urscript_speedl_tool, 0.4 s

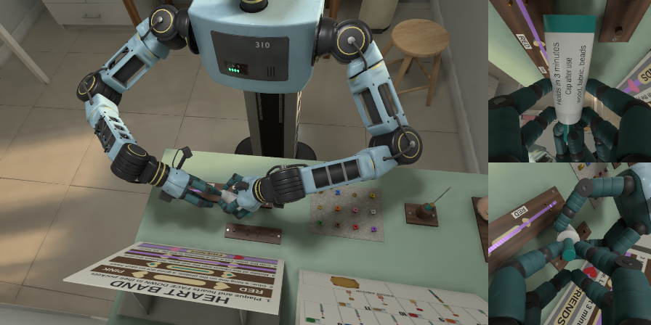R -166 734 332, 72 68 -13, 47 -62 -63, 9, tips 18 -14 131, 19 12 130, -19 8 131, -19 -5 131. L -118 759 338, -67 71 21, -24 6 -97, 32, tips 19 23 131, 19 -25 132, -19 -22 131, -19 21 131. Base. Camera 862, -9 86 50, 99 10 0

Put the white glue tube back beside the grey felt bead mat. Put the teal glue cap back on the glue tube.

speedl(in_tool([0.013, -0.032, -0.002, 0.03, 0.00, 1.93]), a=5) # right
rq_move(255) # right
set_thumb([0.000, 0.000, 0.000]) # right
set_index([0.000, 0.000, 0.000]) # right
set_middle([0.000, 0.000, 0.000]) # right
set_ring([0.000, 0.000, 0.000]) # right
speedl(in_tool([0.000, -0.003, -0.001, -0.38, -0.01, 0.02]), a=5) # left
rq_move(215) # left
set_thumb([0.000, 0.000, 0.000]) # left
set_index([0.000, 0.000, 0.000]) # left
set_middle([0.000, 0.000, 0.000]) # left
set_ring([0.000, 0.000, 0.000]) # left
set_base([0.000, 0.000, 0.000])
